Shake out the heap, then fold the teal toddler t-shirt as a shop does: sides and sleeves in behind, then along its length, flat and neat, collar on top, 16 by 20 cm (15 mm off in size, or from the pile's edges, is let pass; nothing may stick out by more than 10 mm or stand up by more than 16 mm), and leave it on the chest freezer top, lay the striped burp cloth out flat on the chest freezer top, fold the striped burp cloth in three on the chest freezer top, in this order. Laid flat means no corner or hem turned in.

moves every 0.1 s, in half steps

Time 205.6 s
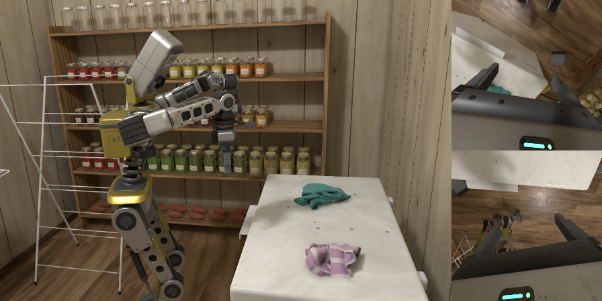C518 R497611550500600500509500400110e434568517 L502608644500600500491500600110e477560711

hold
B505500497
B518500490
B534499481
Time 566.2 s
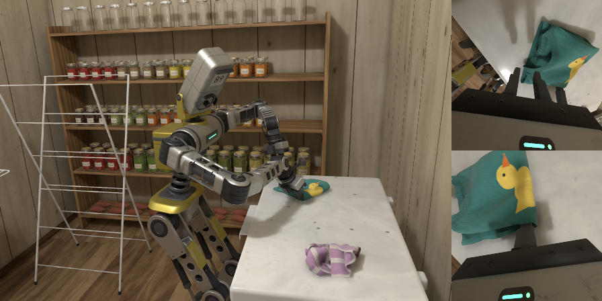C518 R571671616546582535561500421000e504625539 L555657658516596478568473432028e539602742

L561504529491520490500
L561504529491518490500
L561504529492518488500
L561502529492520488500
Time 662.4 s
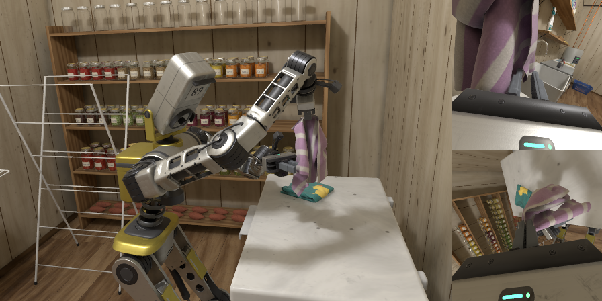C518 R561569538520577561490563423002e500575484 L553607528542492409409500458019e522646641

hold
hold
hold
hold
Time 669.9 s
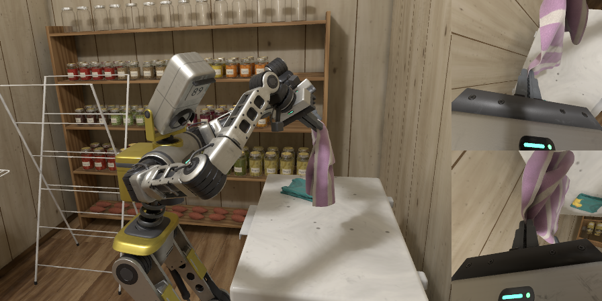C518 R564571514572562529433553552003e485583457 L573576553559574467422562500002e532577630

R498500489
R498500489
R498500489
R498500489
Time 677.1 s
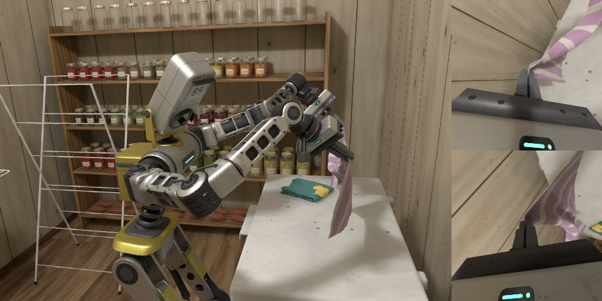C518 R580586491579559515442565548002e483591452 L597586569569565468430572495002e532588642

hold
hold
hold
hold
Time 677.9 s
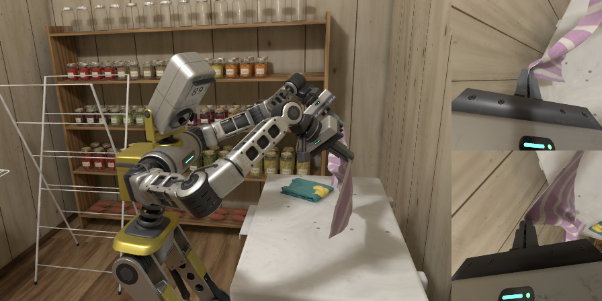C518 R580586491579559515442565548002e483591452 L597586569569565468430572495002e532588642

hold
hold
hold
hold
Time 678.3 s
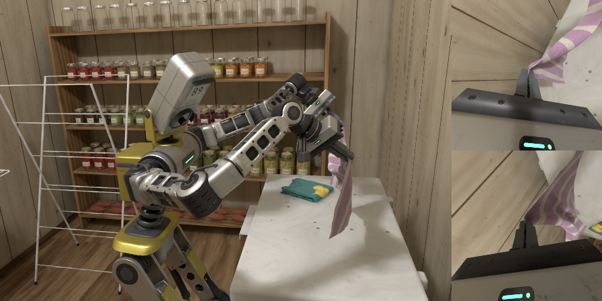C518 R580586491579559515442565548002e483591452 L597586569569565468430572495002e532588642

hold
hold
hold
hold
hold
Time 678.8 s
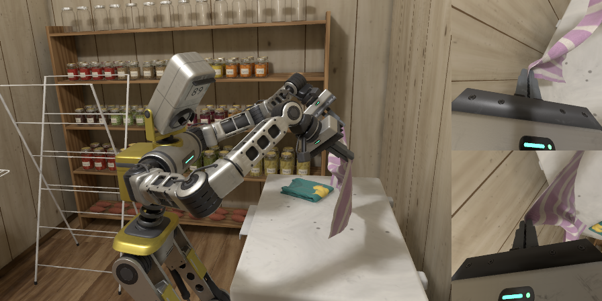C518 R580586491579559515442565548002e483591452 L597586569569565468430572495002e532588642

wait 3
R500498500 L500498500
R500490500e500490500 L500490500e499488501
R500474500e500474500 L500474500e499474501
R500458500e500460500 L500458500e500460500
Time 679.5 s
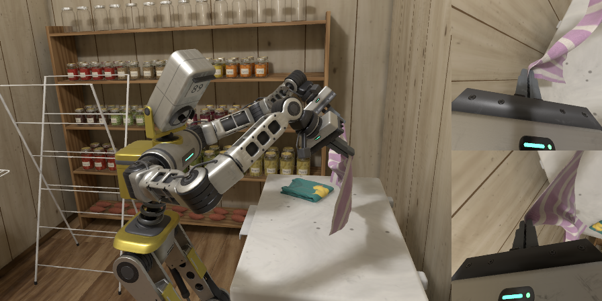C518 R580582491579559515442565548002e483589452 L597582569569565467430572495002e532586642

R499448501e501452501 L500448500e500452497
R500448500e501452501 L500448500e500452497
R500452500e500454500 L500454500e500456500
R500454500e500454500 L500456500e500456500
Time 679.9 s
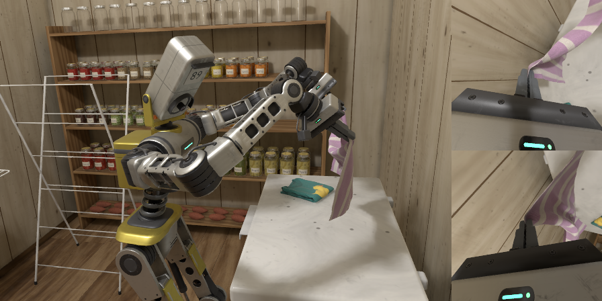C518 R580571491579559515442565548002e483579453 L597571569569565467430572496002e532575642

R500456500e500456500 L500456500e500456500
R500458500e499458499 L500458500e499458501
R500468500e497464497 L500468500e498464504
R500484500e496478496 L500484500e500478506
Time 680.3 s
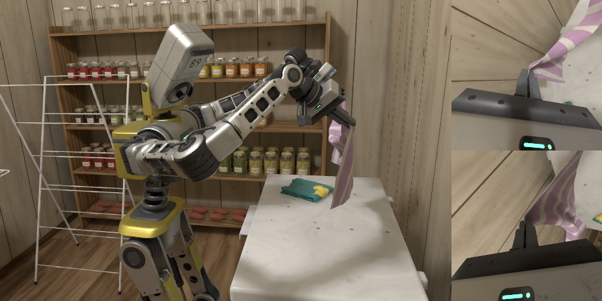C518 R580564491579559515442565548002e483570453 L597564569569565468430572495002e532567642

L500496500
hold
hold
hold
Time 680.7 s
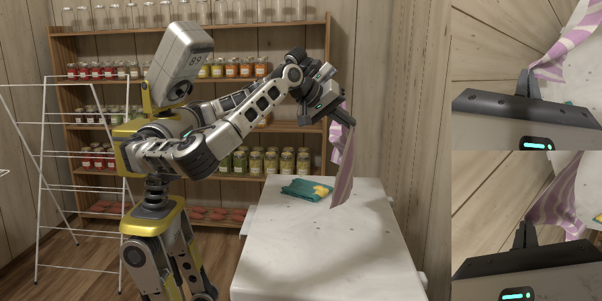C518 R580564491579560515441565548002e483569452 L597564569569565468430572495002e532566642

hold
hold
hold
R517522498499502496500 L518522502500500497500
R533544498497504494500 L535544506499498493500
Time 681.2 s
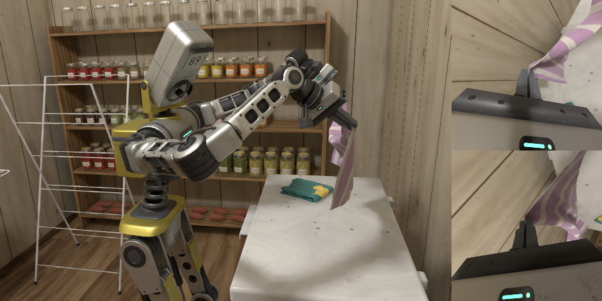C518 R582567491580558514443566548002e483569452 L599566569570564468431573495002e532566642

R544556498496504496500 L545556508499498493500
R541552498497502494500 L544554507497498494500
R538552498496502493500 L541552506499498493500
R540554496496504493500 L542552505499498493500
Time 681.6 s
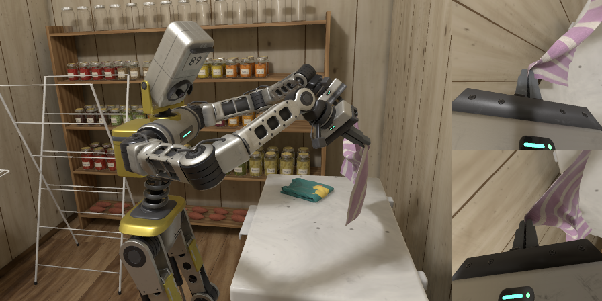C518 R591578490583555511447570548002e486575454 L608578571573560468435576494002e533573644

R541554498496504493500 L542552505499498493500
R541554498497504494500 L542554505499498493500
R540552496497504494500 L541552506498500491500
R540552496496504493500 L541552506498500491500
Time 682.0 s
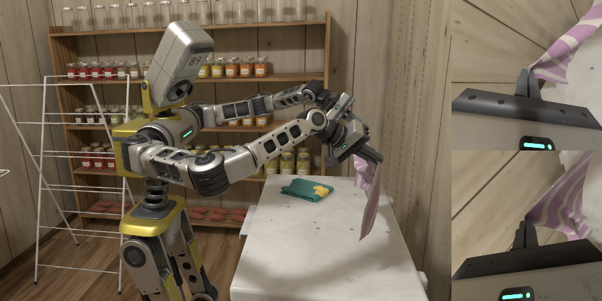C518 R599588490585553508450572548002e490581456 L616588571576557468438578492002e534580644

R540552499496502493500 L542552508499498493500
R540552496497502494500 L542552505497498494500
R540552496497504494500 L542552505497498494500
R536548498495504494500 L538550506499498493500
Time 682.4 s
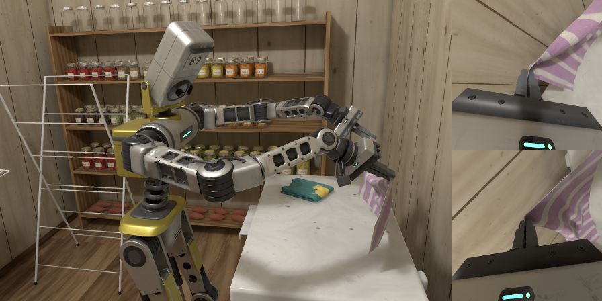C518 R608601489587549505455576547002e493586461 L627601573579552468442581490002e535586642

R521530500 L522532504
R507510499 L508510500
hold
hold
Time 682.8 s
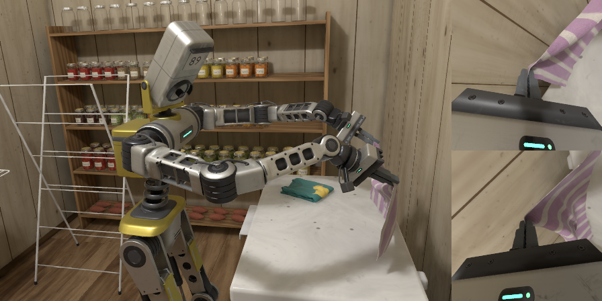C518 R610604489588548504456577546002e495588462 L629603573580551468444582490002e535588641

hold
hold
R500498500
hold
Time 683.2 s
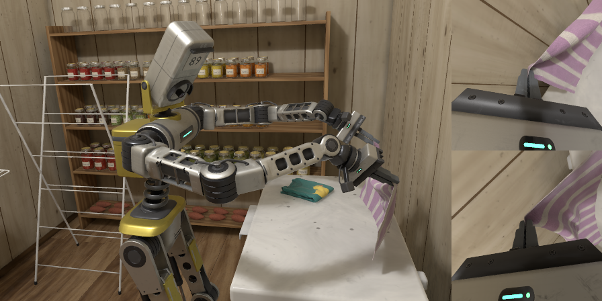C518 R610603489588548504456577546002e495588462 L629603573580551468444582490002e535588641

hold
hold
hold
hold
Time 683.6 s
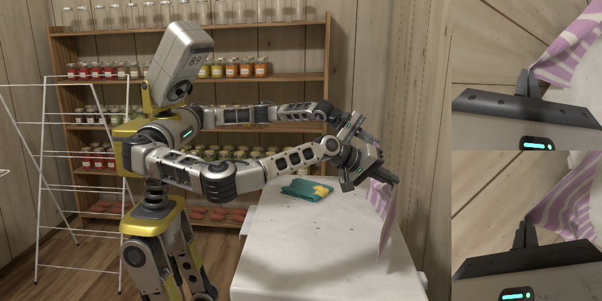C518 R610603489588548504456577546002e495588462 L629603573580551468444582490002e535588641

hold
hold
hold
hold
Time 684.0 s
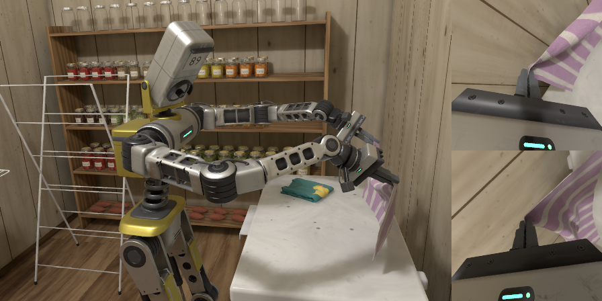C518 R610603489588548504456577546002e495588463 L629603573580551468444582490002e535588641

hold
hold
hold
hold
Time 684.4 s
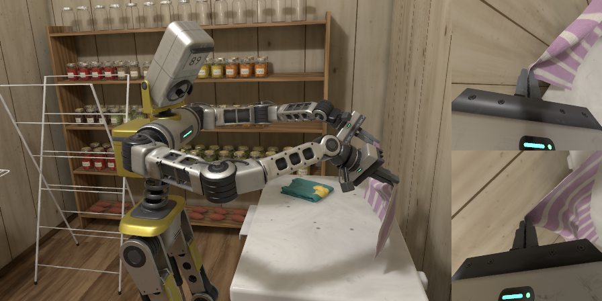C518 R610603489588548504456577546002e495588463 L629603573580551468444582490002e535588641

hold
hold
hold
hold
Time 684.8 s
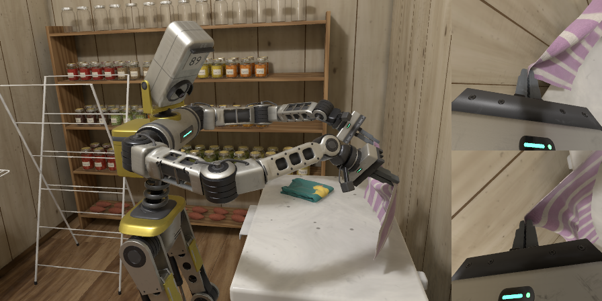C518 R610603489588548504456577546002e495588463 L629603573580551468444582490002e535588641

hold
hold
hold
hold
hold
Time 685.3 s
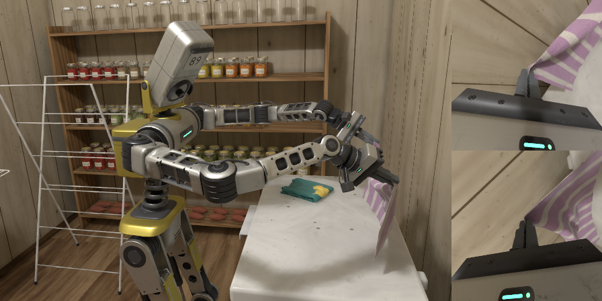C518 R610603489588548504456577546002e495588463 L629603573580551468444582490002e535588641

hold
hold
hold
hold
R499502496 L500502503
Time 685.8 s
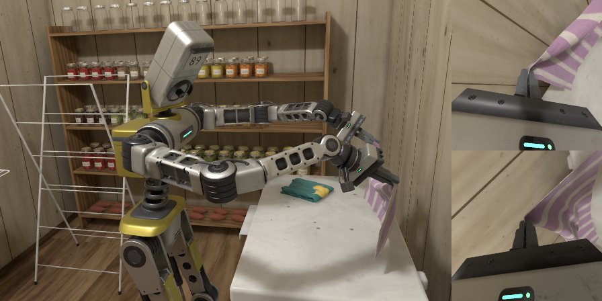C518 R610603489588548504456577546002e495588462 L629603573580551468444582490002e535588641

R499504490 L501504504
R498506489 L503506506
R498506489 L501506504
R498504489501500499500 L500506506
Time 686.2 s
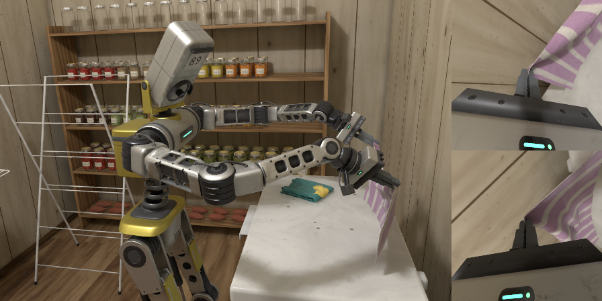C518 R610605486588548504456577546002e494589461 L629605574580551468444582490002e535588642

R499504490 L500504506
R499504490 L501504507
R499504490 L503506506
R498504489 L501506504
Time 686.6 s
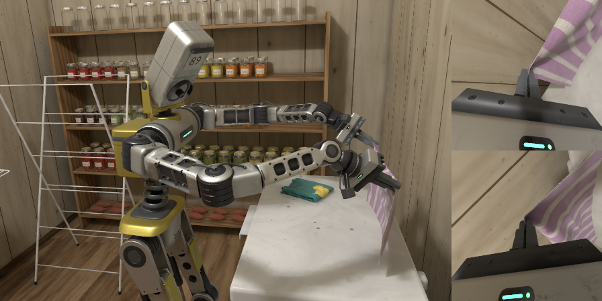C518 R609606484588547504456577547002e493589460 L629606575580551468444582490002e534589643

L500504503
hold
hold
hold
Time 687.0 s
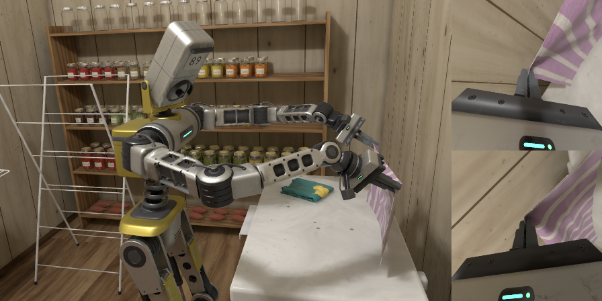C518 R609606484588547504456577547002e493590460 L629606576580551468444582490002e534589643

hold
hold
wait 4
R473516506500500503500 L476516506499500501500
R447532510501500504500 L448532511500500503500
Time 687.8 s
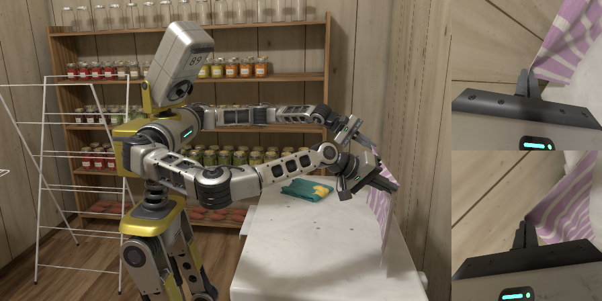C518 R607607484587548504456577547002e491590459 L627607576580551468443582490002e533589644

R434540511501498504500 L435538515501500504500
R436538512501498504500 L437536514501502504500
R438540512500498506500 L438538515501502504500
R437540514500498506500 L438540515501500504500
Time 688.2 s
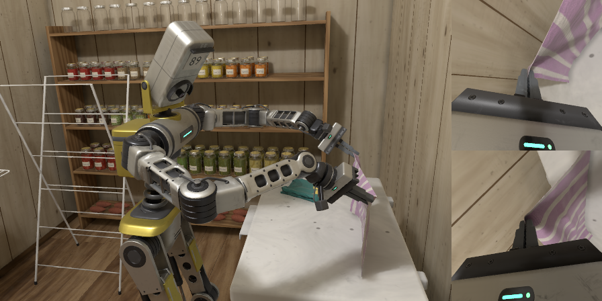C518 R592616487586552506452575546002e483595451 L612616580578554468441580491002e528593654

R437538514501498504500 L437540514500500506500
R437540511501498504500e462510475 L438540512500502506500e473504535
R440544511501498507500 L440542514501502507500
R441548512501496507500 L441546512500502508500
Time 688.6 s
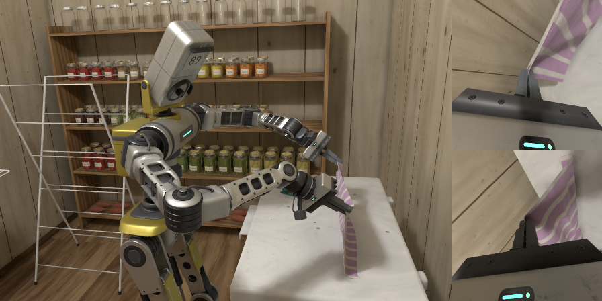C518 R580624490584554507449573546002e474597446 L600624582575557468438578492002e522595662

R441550512501496507500 L441550512500502508500
R441550512501496507500 L441550512500502508500
R441550512502496509500 L440550511500502508500
R441550512502496509500 L441550512500504508500
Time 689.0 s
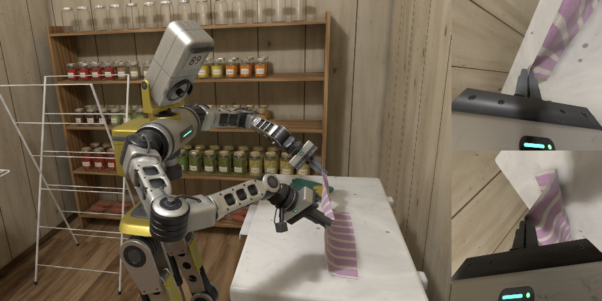C518 R566636493580559511443569546002e466601443 L586636585571562466432573492002e516597668

R441548512501496507500 L441550512498504510500
R440548511501496507500 L441548512498502510500
R440550511501496507500 L441548512500502508500
R441550512501498507500e471506491 L441548512500502508500
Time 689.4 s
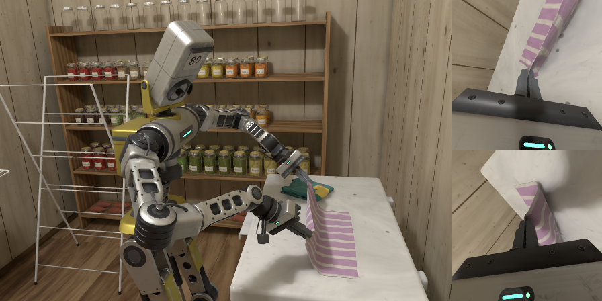C518 R553646496577563513439565545002e459604441 L574646588566566464428569493002e510599673

R447546513501498507500 L446546511500502508500
R451540509501496507500 L453540510501502507500
R454538509501496507500 L454538509501502504500
R454538509501498507500 L454538509501502504500
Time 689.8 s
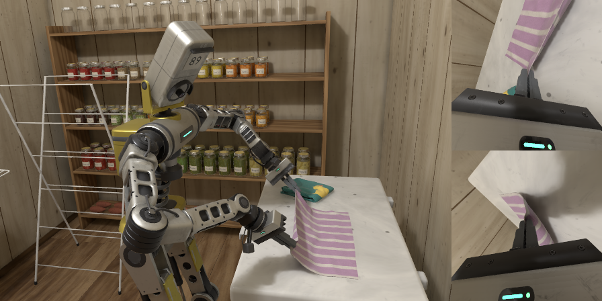C518 R543655498573566515435562544002e453605439 L563655590563569464425566495002e506600676

R454538509501498507500 L454540509501502507500
R456536508500498506500 L457538509501502507500e488498508
R464530508501498504500 L464530508
R471524507501498504500 L471522507501502504500
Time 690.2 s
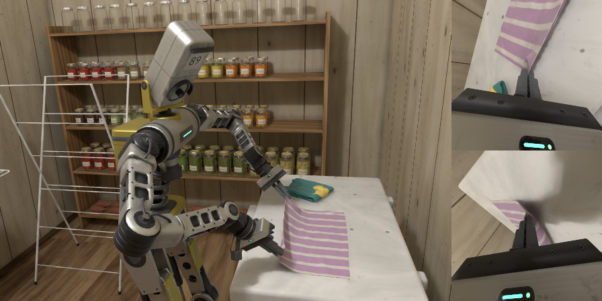C518 R535661500571569517432559544002e448607439 L555661592560571463423563496002e503600678

R476522506501498504500 L474520504e478522506
R474520504500498503500 L476520503e464540508
R473516506500498503500 L473518506500500503500e453548507
R471512507e473518503 L471514507500500503500e449546506
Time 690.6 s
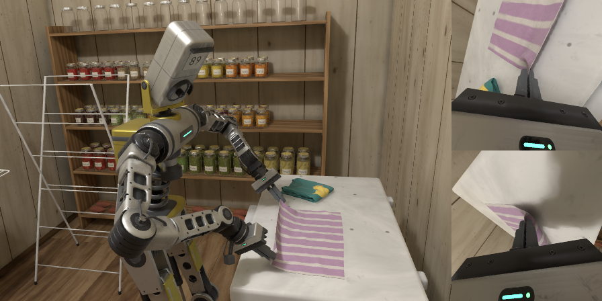C518 R529666501569570518430558543002e446607439 L549666593558573463421561497002e496607680

R468514507500498503500e457538509 L467514505501502504500e442548504
R466516507e445546514 L466514507e433552501
R463516509503498503500e442546520 L463516509500500503500e424554496
R461516508501500504500e439544522 L461518511500500503500e420550491
